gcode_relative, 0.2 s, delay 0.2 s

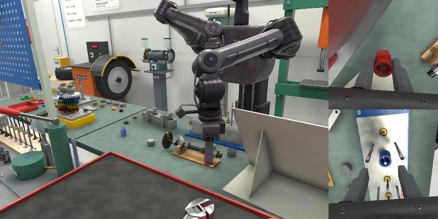R 313 35 1052, 0 0 -100, -98 -18 -1, 45. L 631 261 975, 0 0 -100, -73 -68 0, 27. Base. Camera 1168 679 1360, -62 -71 -32, -74 67 -5

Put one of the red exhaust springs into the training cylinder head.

T1 G91 G1 X21.5 Y-20.8 Z-2.7
T2 G91 G1 X1.3 Y-0.4 Z26.6 A0.0 B0.0 C0.0 S1.3
